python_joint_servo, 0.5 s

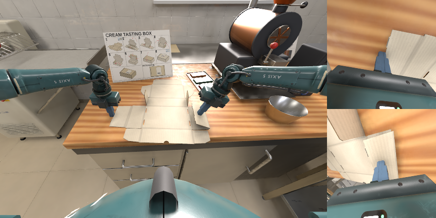R joints 101 44 -114 89 -63 60 -143, 509 -171 38, 0 37 -93, -3 -93 -37, 0. L joints 96 42 -111 85 -84 75 -141, 523 253 12, 0 2 -100, -4 -100 -2, 0. Torso joints 390. Base. Head 0 44. Camera 112 0 437, 72 0 -69, 0 -100 0
right.servo_j([1.755, 0.761, -1.994, 1.556, -1.106, 1.039, -2.496])
right.gripper.move(0.000)
left.servo_j([1.683, 0.734, -1.932, 1.479, -1.473, 1.311, -2.466])
left.gripper.move(0.000)
torso.move(0.390)
base.move(0.000, 0.000, 0.000)
head.move(0.001, 0.760)

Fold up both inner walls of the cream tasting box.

right.servo_j([1.701, 0.728, -1.996, 1.536, -1.126, 0.990, -2.492])
left.servo_j([1.680, 0.723, -1.928, 1.475, -1.467, 1.309, -2.461])
head.move(0.004, 0.760)
